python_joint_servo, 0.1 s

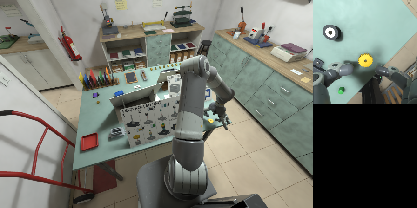R joints 24 57 -43 99 36 51 43, 367 -477 42, -3 -4 -100, -84 -54 5, 45, tips 0 -36 158, 30 118 162, 0 32 160, -30 118 162. Torso joints 861. Base. Head -20 50. Camera 12 129 866, 60 -22 -77, -34 -94 0
arm.servo_j([0.425, 0.991, -0.743, 1.728, 0.627, 0.888, 0.750])
arm.gripper.move(0.045)
arm.move_thumb(0.000, -0.036, 0.158)
arm.move_index(0.030, 0.118, 0.162)
arm.move_middle(0.000, 0.032, 0.160)
arm.move_ring(-0.030, 0.118, 0.162)
torso.move(0.861)
base.move(0.000, 0.000, 0.000)
head.move(-0.349, 0.871)

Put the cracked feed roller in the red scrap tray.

arm.servo_j([0.357, 0.881, -0.771, 1.814, 0.618, 0.843, 0.732])
arm.gripper.move(0.039)
arm.move_thumb(0.000, -0.033, 0.158)
arm.move_index(0.030, 0.125, 0.157)
arm.move_middle(0.000, 0.030, 0.160)
arm.move_ring(-0.030, 0.125, 0.156)
head.move(-0.348, 0.872)
